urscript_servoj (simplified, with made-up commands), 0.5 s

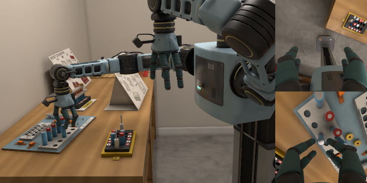R joints 83 37 -80 54 -98 91 -104, 607 -318 935, 0 0 -100, 51 -86 0, 27, tips 19 -21 131, 19 22 131, -19 21 131, -19 -21 131. L joints 136 40 -92 116 -45 99 -11, 308 102 1187, 0 0 -100, 0 -100 0, 112, tips 19 66 131, 19 -66 131, -19 -66 131, -19 66 131. Torso joints 687. Base. Camera 586 878 1390, -23 -93 -28, -97 26 -5
right: servoj([1.4538, 0.6414, -1.4000, 0.9414, -1.7083, 1.5960, -1.8204])
right: rq_move(193)
right: set_thumb([0.019, -0.021, 0.131])
right: set_index([0.019, 0.022, 0.131])
right: set_middle([-0.019, 0.021, 0.131])
right: set_ring([-0.019, -0.021, 0.131])
left: servoj([2.3807, 0.6958, -1.6002, 2.0203, -0.7932, 1.7302, -0.1906])
left: rq_move(0)
left: set_thumb([0.019, 0.066, 0.131])
left: set_index([0.019, -0.066, 0.131])
left: set_middle([-0.019, -0.066, 0.131])
left: set_ring([-0.019, 0.066, 0.131])
set_torso([0.687])
set_base([0.000, 0.000, 0.0000])

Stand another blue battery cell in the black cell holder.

right: servoj([1.4527, 0.6485, -1.3994, 0.9557, -1.7078, 1.5973, -1.8133])
right: rq_move(254)
right: set_thumb([0.019, -0.016, 0.131])
right: set_index([0.019, 0.015, 0.131])
right: set_middle([-0.019, 0.014, 0.131])
right: set_ring([-0.019, -0.016, 0.131])
set_base([0.000, 0.000, 0.0001])
